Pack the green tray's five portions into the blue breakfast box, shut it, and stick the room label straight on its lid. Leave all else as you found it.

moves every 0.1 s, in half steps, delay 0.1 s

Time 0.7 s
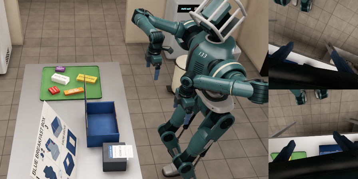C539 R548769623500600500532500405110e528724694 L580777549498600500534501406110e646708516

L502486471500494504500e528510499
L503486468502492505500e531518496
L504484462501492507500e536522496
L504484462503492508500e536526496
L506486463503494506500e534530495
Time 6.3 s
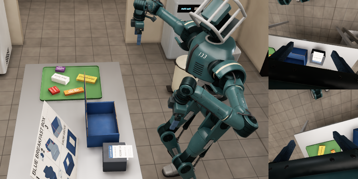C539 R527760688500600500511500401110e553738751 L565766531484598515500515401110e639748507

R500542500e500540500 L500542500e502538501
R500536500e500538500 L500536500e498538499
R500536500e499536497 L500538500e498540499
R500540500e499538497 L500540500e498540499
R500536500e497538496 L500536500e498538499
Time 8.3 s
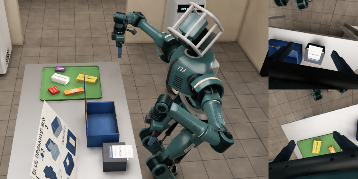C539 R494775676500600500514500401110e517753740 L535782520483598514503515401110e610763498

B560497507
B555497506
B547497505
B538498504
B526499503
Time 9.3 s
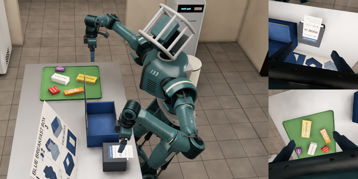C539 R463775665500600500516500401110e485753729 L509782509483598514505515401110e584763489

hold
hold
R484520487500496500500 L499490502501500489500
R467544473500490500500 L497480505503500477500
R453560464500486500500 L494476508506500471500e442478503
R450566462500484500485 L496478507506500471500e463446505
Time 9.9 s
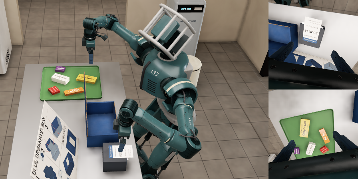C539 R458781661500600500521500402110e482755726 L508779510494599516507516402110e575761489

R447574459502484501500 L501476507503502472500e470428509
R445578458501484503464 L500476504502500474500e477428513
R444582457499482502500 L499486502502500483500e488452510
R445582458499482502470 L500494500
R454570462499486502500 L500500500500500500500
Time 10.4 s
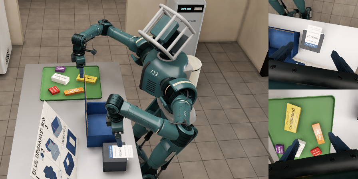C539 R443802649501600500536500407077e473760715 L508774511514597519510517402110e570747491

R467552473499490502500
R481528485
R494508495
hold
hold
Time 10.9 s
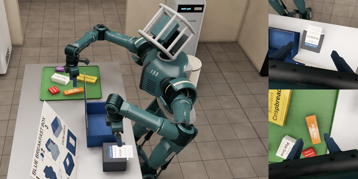C539 R438811644500600500542500409060e471763712 L508774511514597519510517402110e570747491

R500522500
R501544498
R501558498
R501558498
R500554500
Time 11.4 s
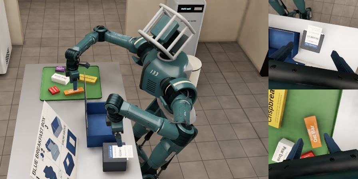C539 R438819644500600500542500409060e471766712 L508774511514597518510517402110e570747491

R500546500500500500468
R501528498
hold
hold
hold
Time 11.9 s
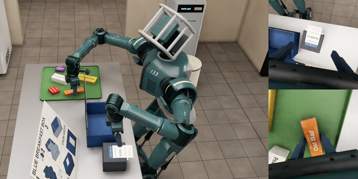C539 R438829644500600500542500409036e471770711 L508774511514597519510517402110e570747491

hold
R500494500500500500490
R500466500500500500490
R503434499500500500490
R515412497e498462504
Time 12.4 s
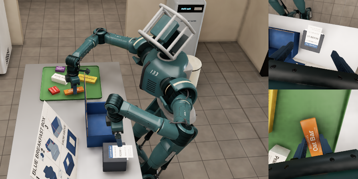C539 R438826644500600500542500409035e471769711 L508774511514597518510517402110e570747491

R534408495500502500500
R569426489500506500500
R599450484501508498500
R613468478501510498500
R615474470501510498500
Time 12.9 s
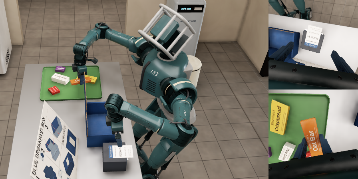C539 R452806642499600500538500408035e472761714 L508774511514597519510517402110e570747491

R608480450501510498500e479480462
R594484430499510497500e468476429
R570490406499510497500e459480402
R547496389499512497500e460484382
R526500382500510500500e471488371
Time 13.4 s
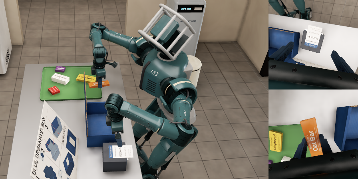C539 R478801626500600500529500404035e466756700 L508773511514597518510517402110e570747491

R515502377500510500500e481490373
R509504376498510499500e494494375
R507504375497510501500e503494382
R507504379497508501500
R507502384497508501500
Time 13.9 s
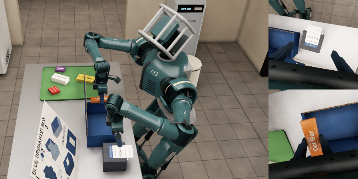C539 R482801594501600501520501402035e462753666 L508774511514597518510517402110e570747491

R505502410499506502500
R502502440499504502500
R500502470
R498502490
hold
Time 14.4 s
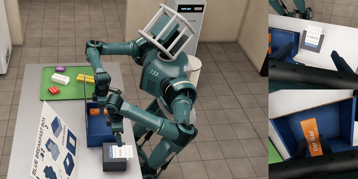C539 R484801574500600500515501401035e466753646 L508774511514597518510517402110e570747491

hold
R498528499
R498558499
R498578499
R498584499
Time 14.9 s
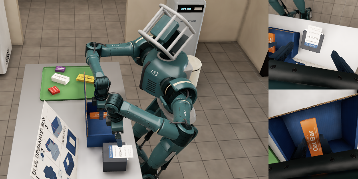C539 R484810573500600500515500401035e466756646 L508774511514597518510517402110e570747491

R500574500
R500560500
R500544500
R500536500
R500520500
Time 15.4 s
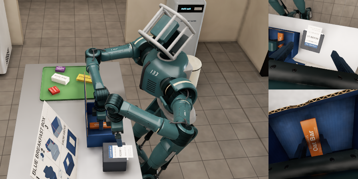C539 R484827573500600500515500401035e466765646 L508774511514597518510517402110e570747491

R500506500500500500510
hold
hold
hold
R500494500
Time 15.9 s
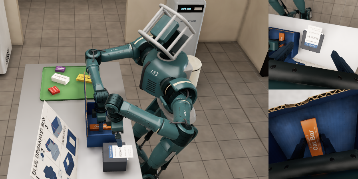C539 R483828573500600500515500401045e466767646 L508774511514597519510517402110e570747491

R500470500
R500440500
R500416500
R502404505500500500505
R499414531500502500500
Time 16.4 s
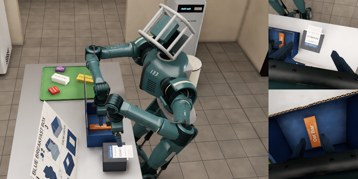C539 R484812574500600500515500401047e465758647 L508774511514597519510517402110e570747491

R495430561500506500510
R494458589501508498500
R493482607501510498508
R493494612500510500500
R494496614500512500508
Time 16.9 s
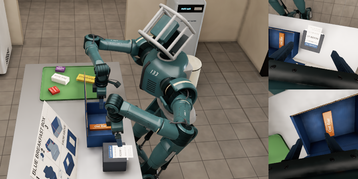C539 R482801594500600500509500400065e462753663 L508774511514597519510517402110e570747491

R490498617501512498500e506500618
R487500615501512498507e516500619
R481502614501510498500
R473506610503510499500
R465512610503512499500
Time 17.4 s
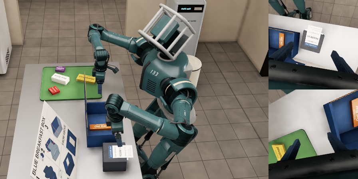C539 R477801628500600499498499400080e467755702 L508774511514597519510517402110e570747491

R459516607501512498500
R454520605500510500500
R449522602502510501500
R445524600502512501500
R445526600502512501500
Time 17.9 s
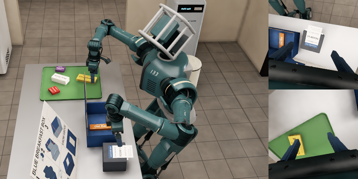C539 R465806656500600499487499401080e483761728 L508774511514597519510517402110e570747491

R446524598502510501500
R449522593502510501500
R461518570500508500500
R473512547500506500500
R486504522
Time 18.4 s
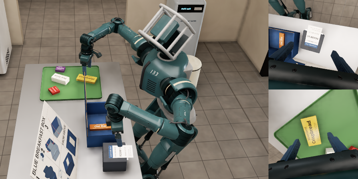C539 R453811677500600499479499402080e496763738 L508774511514597519510517402110e570747491

hold
R500500500
hold
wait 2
R502522496
R505546494
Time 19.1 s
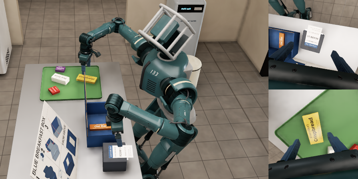C539 R453812677500600500479500402080e496764739 L508774511514597519510517402110e570747491

R505558496
R501556498
R500552500
R500546500500500500468
R500528500
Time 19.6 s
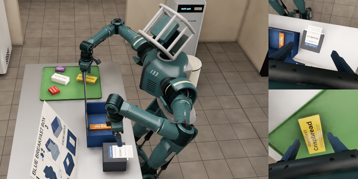C539 R453825677500600500479500402080e496766738 L508774511514597518510517402110e570747491

hold
hold
hold
hold
R500494500500500500490
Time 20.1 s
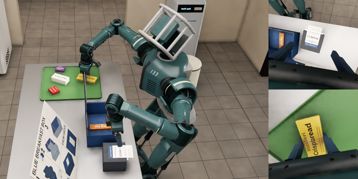C539 R453829677500600500479500402054e496766738 L508774511514597518510517402110e570747491

R500466500500500500490
R502434496500500500490
R508414484e493480496 Le500500500
R518408466500498500500
R533428438500494500500
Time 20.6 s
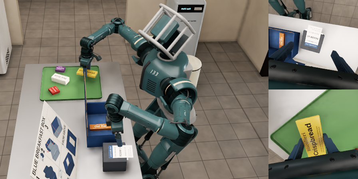C539 R455812673500600499479499402054e494763737 L508774511514597518510517402110e570747491

R548454412501490498500
R556474398501490498500
R559480393500490500500e432480432
R557484392498490499500
R555484391498488499500
